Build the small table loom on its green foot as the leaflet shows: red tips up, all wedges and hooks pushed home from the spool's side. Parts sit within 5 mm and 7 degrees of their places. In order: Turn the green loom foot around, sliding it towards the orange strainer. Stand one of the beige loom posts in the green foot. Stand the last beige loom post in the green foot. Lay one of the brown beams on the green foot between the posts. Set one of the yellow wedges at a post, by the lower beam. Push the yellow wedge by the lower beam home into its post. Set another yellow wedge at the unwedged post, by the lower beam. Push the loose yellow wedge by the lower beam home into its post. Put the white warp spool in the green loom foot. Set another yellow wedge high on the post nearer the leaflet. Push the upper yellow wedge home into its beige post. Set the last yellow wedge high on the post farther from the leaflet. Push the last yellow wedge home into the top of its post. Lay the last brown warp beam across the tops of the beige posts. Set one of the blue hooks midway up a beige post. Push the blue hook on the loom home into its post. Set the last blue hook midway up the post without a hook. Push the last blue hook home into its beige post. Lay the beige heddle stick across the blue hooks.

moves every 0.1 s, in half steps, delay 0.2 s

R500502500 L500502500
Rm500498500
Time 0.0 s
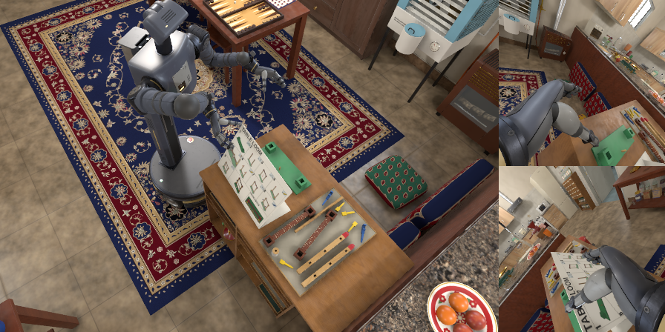C560 R501793461592533479472521406096t515488623i521606624m504606625r487607622l472604602e457724440 L550811552536541416409495459096t515512623i521394624m504394625r487393622l472396602e459836627

Ri498500500m500481499r500489501l500498501
Ri496500500m500456485r500458494l502476507
Ri495500500m502444462r502436467l506446496
Rm502458456r503448447l507438468
Ri498500500m502481468r502475456l504461454
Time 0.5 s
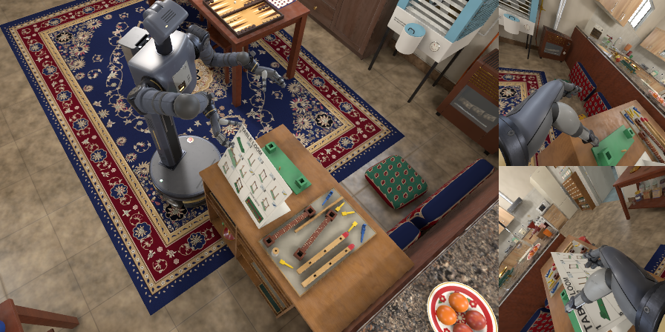C560 R501793461592533479472521406087t515488623i518605624m504574618r487579620l473590608e457724440 L550811552536541416409495459096t515512623i521394624m504394625r487393622l472396602e459836627

Rl502488462
Rm500499493
Rm500500495r500501495l501501494
Lm500502500
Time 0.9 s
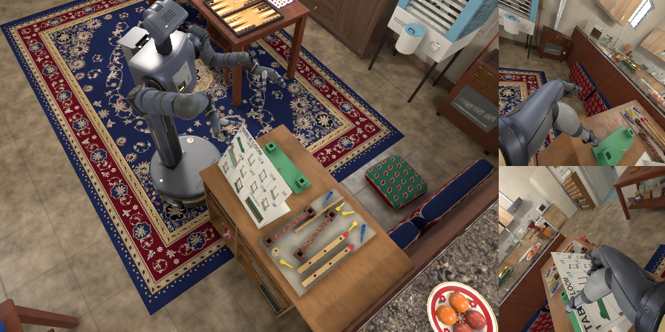C560 R501793461592533479472521406072t515488623i516605624m506543579r490539571l478539563e457724440 L550811552536541416409495459096t515512623i521394624m504394625r487393622l472396602e459836627

Rl500500499 Li498500500m500519499r500511501l500502501
Li496500500m500544485r500542494l502524507
Li495500500m502556462r502564467l506554496
Lm502542456r503552448l507562468
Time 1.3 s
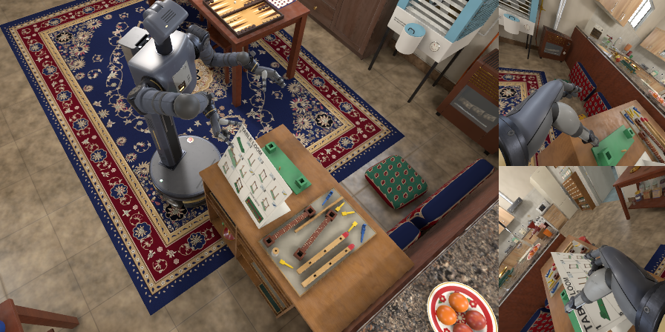C560 R501793461592533479472521406072t515488623i516605624m506544574r490540567l479539560e457724440 L550811552536541416409495459096t515512623i520394624m504405625r487400622l472397603e459836627

Li498500500m502519468r502525456l504539454
Ll502512462
Lm500501494r500500495l500500484
Rt500501500i500499500 Lt500499500i500501500m500500495r500499495l501499494
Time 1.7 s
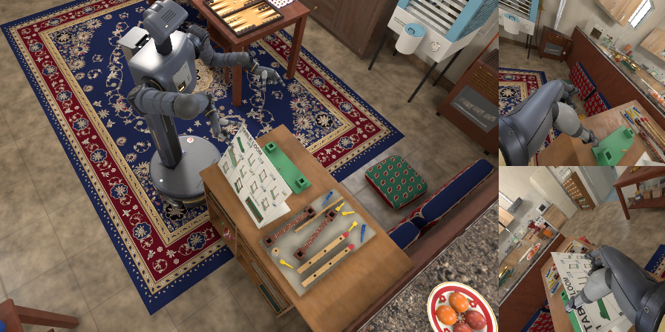C560 R501793461592533479472521406072t515488623i516605624m506544574r490540567l479539560e457724440 L550811552536541416409495459071t515512623i516396624m506456580r490461573l478462570e459836627

R500502500508504499500t500509501i499491501 L502492504500502500500t500491501i499509501
R497500499523512496500t500511501i500489501 L506478508502504499500t500487501i500512501
R497500497531516495500t500515501i500484501 L518470516506510495500t500485501i500515501
R497500497532516494500t500513500i500486500 L534470522512520492500t500487500i500512500
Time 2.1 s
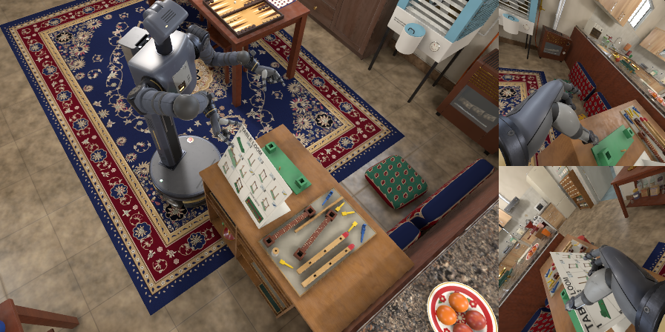C560 R501793461592533478470525408064t515493624i515600625m506544574r490540567l479539560e457724440 L550809553535541416409495460063t515507624i515401625m506457574r490460567l479461560e460835628

R497500497534518493500t500513500i500487500 L547478521516526491500t500493501i500508501r500500499
R497498497534518493500t500503500i500499500 L553488516519528489500t501478499i501522499m500500497r500500497l500500498
R497498497532516494500t501514499i501487499m500500499r500500498l500500499 L558498507521526488500t500492500i500507500m500500499r500500499l500501500
R494498496532516492500t500504500i500496500m501500500r500500499l501500500 L563502498521526488500t501482498i501516498m500500498r500500498l500500498
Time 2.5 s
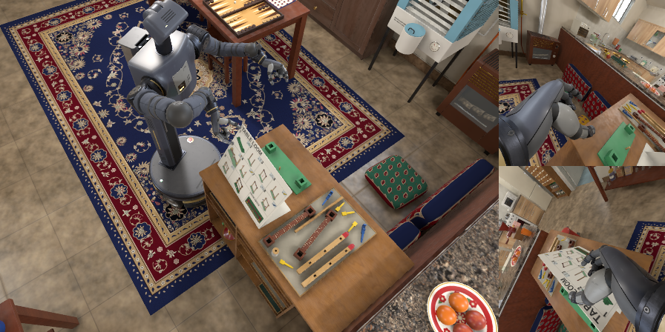C560 R500792460590534475460549423039t515509624i515583625m506544574r490540567l479539560e452725432 L558804557524548416403504474042t515493625i515415626m506457574r490460566l479461559e470825638

R493496494532516492500t500504500 L564508495520526491500t499509500i499489500m500500502r500500501l500500501
R495496494532516494500t500507500i500493500 L563516494520526491500
R492496493532516494500t499500500i500501500r500500501 L557522496522526490500
R492496493532518494500m499500500 L550528499520526491500t500505500
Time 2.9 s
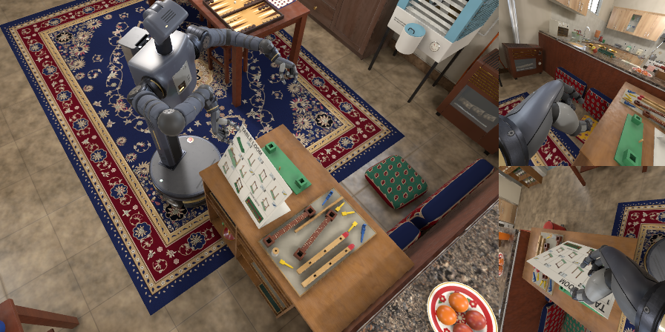C560 R499791459589536472454568443031t515515624i515578625m507544574r490540566l479539559e445727425 L571805557511560421401514496027t515482624i516424625m506457573r490460565l479461558e484810646

R492496493534518493500t500497500 L526538508516528493500
R493496494534516493500 L496550521515530495500
R490494493532516494500 L467554534514528496500
R490494493532516494500 L443552543507524497500
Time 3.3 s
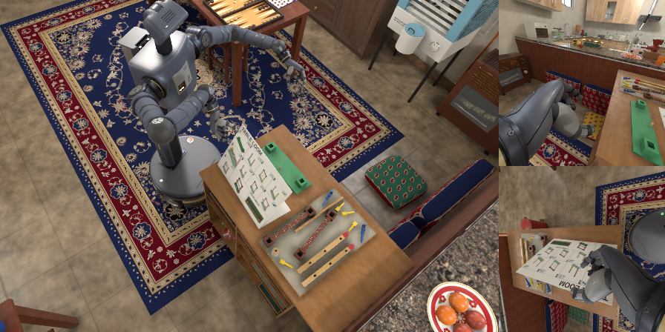C560 R497790457587540470452582469030t515516624i515578625m506543574r490540566l479539560e436731417 L579812558499570429404519520039t515491625i515416625m506457574r490460566l478461559e493802645

R490494493532516494500 L429550547502518499500
R490494493532516494500 L423548548498516501500
R490494493532518494500 L422546546496516502500
R491494491532518494500 L421544544496516502500
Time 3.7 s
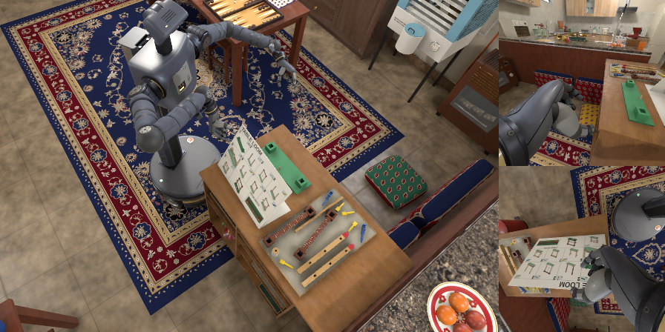C560 R495788456585544470453588497030t515516624i515578625m506543574r490540566l479539560e427735411 L566823568489573433409519536039t515491625i515416625m506457574r490460566l478461559e484801651

R491496491532516492500e451516485 L425546543495516502500
R490496493533516492500e450516485 L430546538493520503500
R490494493534516493500 L457538522496524500500
R492494493532516494500 L496528500501526497500
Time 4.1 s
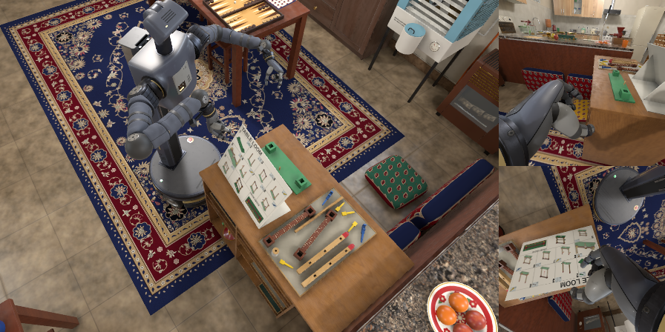C560 R493787454583547470460588525030t515516624i515578625m506543574r490540566l479539560e416740407 L549833578480570432413520546039t515491625i515416625m506457574r490460566l478461559e467809653

R494496492532518494500 L516518491503520497500
R496498491532518494500
R491496491532516494500 L501502497500502500500
R488494492532516494500
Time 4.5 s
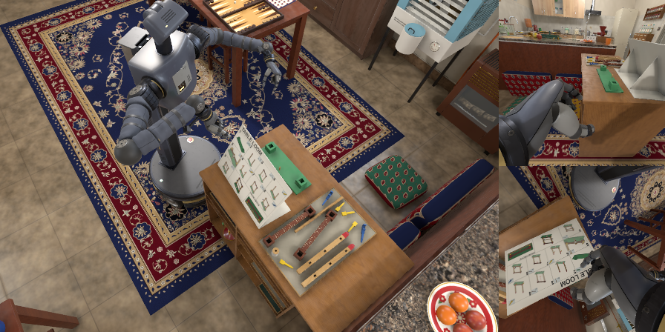C560 R491785453582550471469580552030t515516624i515578625m506543574r490540566l479539560e406745404 L547837579471571435422522559039t515491625i515416625m506457574r490460566l478461559e468812650

R490494493534516493500
R495496494534518493500
R495498494532518494500
R493496494532516494500
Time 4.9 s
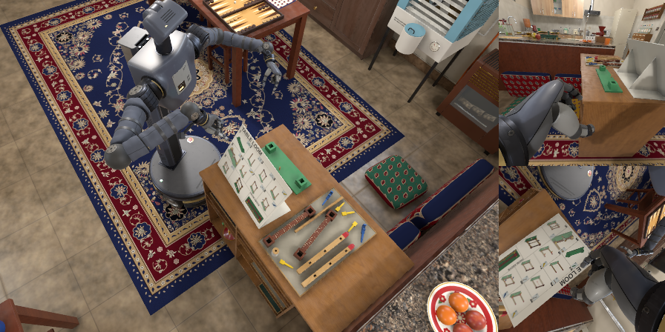C560 R489784451581553474481565574030t515516624i515578625m506543574r490540566l479539560e396751402 L547837579471571435422522559039t515491625i515416625m506457574r490460566l478461559e468813650

R493496494532516492500
R493498494532516492500 L498502501
R494498496532516494500
R496498495532518494500
